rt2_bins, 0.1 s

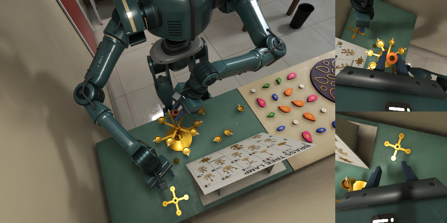R 592 -309 123, 34 17 -92, 44 -90 0, 56. L 405 -183 290, 5 -54 -84, -99 -10 0, 25. Base. Camera 691 -263 913, -45 8 -89, 36 93 -9

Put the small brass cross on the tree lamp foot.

0 133 127 124 129 126 113 126 128 128 128 128 128 128 252 128 128 128
